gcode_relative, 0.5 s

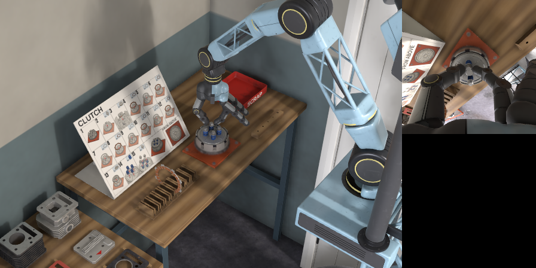R 669 13 117, 0 0 -100, -79 -61 0, 14, tips 0 -20 176, 30 125 157, 0 17 178, -30 125 157. Base. Camera -359 1367 1486, 48 -60 -65, -78 -63 1

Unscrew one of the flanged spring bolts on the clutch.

G91 G1 X-0.1 Y0.6 Z-4.4 A0.0 B0.1 C-2.0 S15.1
